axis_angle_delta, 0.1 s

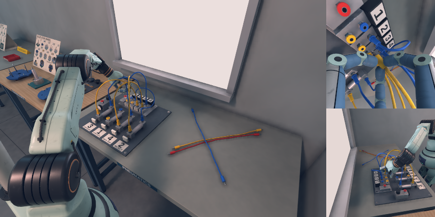R 592 330 138, 40 -51 -76, 35 -68 64, 12, tips 0 -14 131, 12 7 132, -12 6 132. Base. Camera -50 -369 693, 65 46 -60, 57 -82 -1

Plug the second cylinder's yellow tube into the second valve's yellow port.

position: -0.5 -1.2 -1.9; rotation: -0.60 0.78 0.19 3.6; gripper: 0.0; thumb: 0.0 -0.1 0.0; index: -1.2 -0.1 -0.7; middle: 1.2 -0.1 -0.7
base: 0.0 0.0 0.0
